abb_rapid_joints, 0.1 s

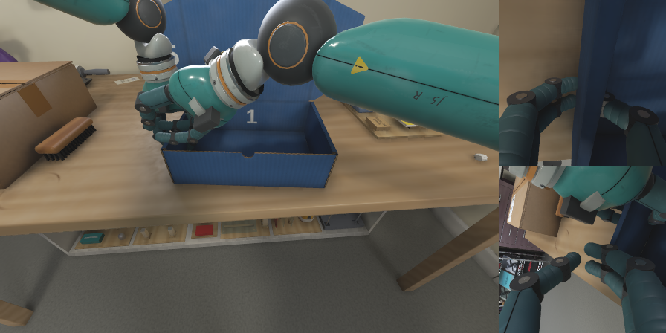R joints 54 24 -54 95 -123 41 -39, 467 146 875, 26 81 -53, 35 -59 -72, 3, tips 0 -11 145, 12 10 146, -12 10 146. L joints 87 38 -97 67 -80 60 -45, 548 142 779, 0 -7 -100, 2 -100 7, 4, tips 0 9 142, 12 -11 145, -12 -12 145. Torso joints 478. Base. Head 0 42. Camera 191 0 1038, 74 0 -67, 0 -100 0
T_ROB_R: MoveAbsJ [54.1,24.3,-53.5,95.0,-123.2,41.1,-39.0], vmax, fine, tool0;
T_ROB_R: g_MoveTo 3.5;
T_ROB_R: Set_thumb [0.0,-10.8,145.3];
T_ROB_R: Set_index [11.5,9.9,146.3];
T_ROB_R: Set_middle [-11.5,9.7,146.5];
T_ROB_L: MoveAbsJ [87.5,38.3,-97.4,66.7,-80.0,60.0,-45.4], vmax, fine, tool0;
T_ROB_L: g_MoveTo 3.6;
T_ROB_L: Set_thumb [0.0,8.8,142.2];
T_ROB_L: Set_index [11.5,-11.2,144.8];
T_ROB_L: Set_middle [-11.5,-12.4,144.9];
Set_torso [477.6];
Set_base [0.0,0.0,0.0];
Set_head [0.0,42.0];

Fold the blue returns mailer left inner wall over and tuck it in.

T_ROB_R: MoveAbsJ [54.3,24.4,-53.6,94.1,-121.9,40.7,-40.1], vmax, fine, tool0;
T_ROB_R: g_MoveTo 3.7;
T_ROB_R: Set_thumb [0.0,-11.0,145.0];
T_ROB_R: Set_index [11.5,10.2,146.4];
T_ROB_R: Set_middle [-11.5,9.3,146.5];
T_ROB_L: MoveAbsJ [87.0,37.3,-97.2,64.6,-79.5,60.2,-46.5], vmax, fine, tool0;
T_ROB_L: g_MoveTo 0.0;
T_ROB_L: Set_thumb [0.0,-9.4,132.9];
T_ROB_L: Set_index [11.5,7.7,135.2];
T_ROB_L: Set_middle [-11.5,8.5,134.9];
Set_base [7.3,-3.5,0.2];
